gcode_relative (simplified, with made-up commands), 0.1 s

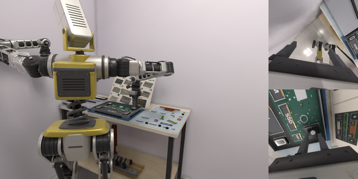R 363 -348 54, 1 0 -100, 79 -61 1, 32. L 371 290 294, 0 0 -100, 0 -100 0, 110. Base. Camera -816 -156 427, 97 -15 -20, -15 -99 3

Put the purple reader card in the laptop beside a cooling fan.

T1 G91 G1 X-13.6 Y-6.2 Z6.8 A-0.4 B-1.1 C-5.3 S32.0
